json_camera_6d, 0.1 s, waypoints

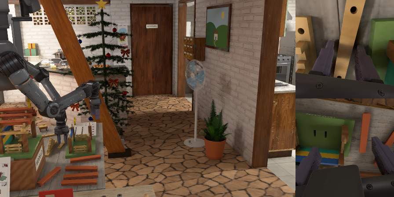R -359 116 2036, 1 97 25, 46 21 -86, 94. L -643 332 2254, 1 97 25, 100 1 -7, 39. Base. Camera 1692, -1 -97 -25
{"right": {"position": [-0.359, 0.116, 2.036], "rotation": [0.888, -0.125, 0.443, 0.460, 0.213, -0.862], "gripper": 0.094}, "left": {"position": [-0.643, 0.332, 2.254], "rotation": [0.072, -0.247, 0.966, 0.997, 0.010, -0.072], "gripper": 0.039}, "base": [0.000, 0.000, 0.000]}

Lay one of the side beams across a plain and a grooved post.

{"right": {"position": [-0.359, 0.117, 2.036], "rotation": [0.888, -0.125, 0.443, 0.460, 0.214, -0.861], "gripper": 0.094}, "left": {"position": [-0.643, 0.336, 2.255], "rotation": [0.066, -0.244, 0.967, 0.998, 0.006, -0.067], "gripper": 0.039}, "base": [0.000, 0.000, 0.000]}
